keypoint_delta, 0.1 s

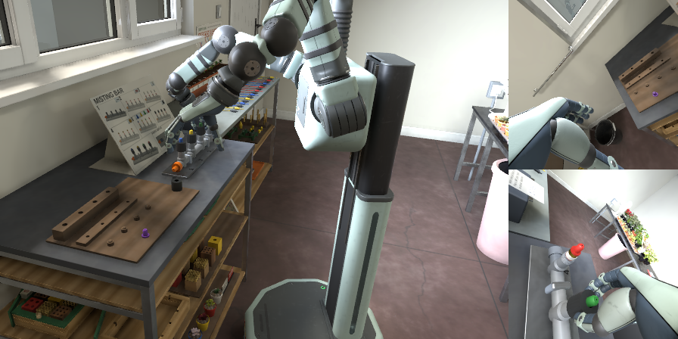R -186 550 1523, 0 100 0, 91 -1 40, 28, tips 13 18 104, 20 59 106, 5 59 105, -9 36 47. L -103 317 765, 0 100 0, 100 0 6, 81, tips 13 10 103, 18 -89 104, 3 -89 105, -11 -90 102. Base. Camera 662, 2 43 90, 100 -5 0

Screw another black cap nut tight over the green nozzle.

R499499500513500505486500493t501506499i499496499m500497499r500499501 L500500500 B500500500
